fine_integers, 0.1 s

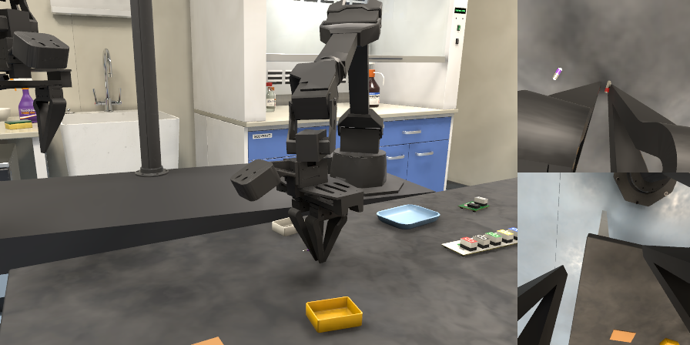R 307 -201 157, 3 0 -100, -59 81 -2, 66. L 447 174 12, 3 6 -100, 99 16 4, 8. Camera 928 -68 259, -92 30 -24, 31 95 0
30660,-20084,15679,-9667,29557,-109,6600,44732,17391,1241,-20221,-23904,-1011,804

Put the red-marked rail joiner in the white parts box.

30707,-20107,15661,-9673,29577,-117,6600,44929,17217,1237,-20259,-24021,-1015,123
